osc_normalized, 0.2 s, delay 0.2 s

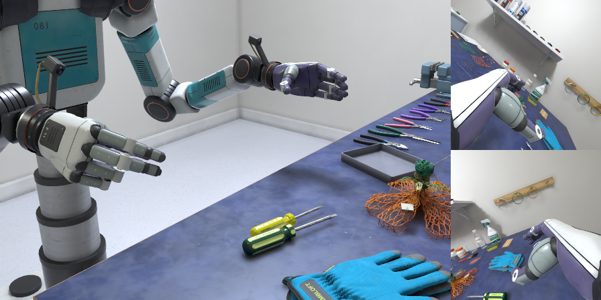R 527 -144 197, 52 73 -44, 85 -48 21, 64, tips 15 8 122, 24 88 123, 6 87 123, -9 31 78, -19 32 71. L 492 314 203, 72 -69 -11, -70 -71 -12, 93, tips 15 10 122, 21 -103 119, 4 -105 123, -13 -106 119, -28 -101 98. Camera 984 -493 423, -63 69 -36, 74 67 -2

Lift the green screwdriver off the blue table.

[0.010, 0.221, -0.186, -0.204, 0.060, 0.046, -0.11, 0.000, 0.009, 0.000, -0.003, -0.017, 0.000, 0.000, -0.025, -0.003, 0.002, 0.000, -0.008, 0.001, 0.000, -0.006, 0.000, 0.000, 0.000, 0.000, 0.000, 0.000, -1.00, 0.000, 0.000, 0.000, 0.000, 0.000, 0.000, 0.000, 0.000, 0.000, 0.000, 0.000, 0.000, 0.000, 0.000, 0.000]
